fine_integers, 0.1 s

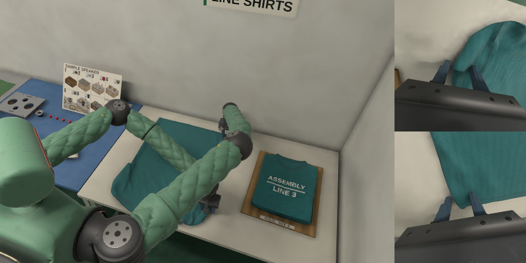R 1015 -335 797, 0 0 -100, 1 100 0, 42. L 514 -372 803, 0 0 -100, 1 100 0, 48. Base. Camera -169 -562 2059, 66 23 -72, 33 -94 0
101477,-33512,79658,-137,-31399,4,4162,51446,-37184,80254,-159,-31375,-15,4764,0,0,0

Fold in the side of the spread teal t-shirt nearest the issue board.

101436,-33582,79262,-145,-31401,15,4164,51422,-37183,79842,-161,-31382,-16,4764,1,13,5
